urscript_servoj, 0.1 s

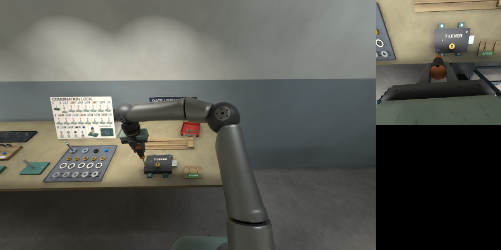R joints -2 56 74 87 -56 78 -104, 456 393 210, 2 0 -100, 9 -100 0, 31. Torso joints 530. Camera 16 150 750, 76 1 -65, 1 -100 0
servoj([-0.0298, 0.9827, 1.2948, 1.5197, -0.9781, 1.3653, -1.8213])
rq_move(183)
set_torso([0.530])

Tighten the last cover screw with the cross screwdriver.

servoj([-0.0673, 0.9290, 1.2005, 1.5106, -0.9046, 1.3197, -1.3389])
rq_move(203)
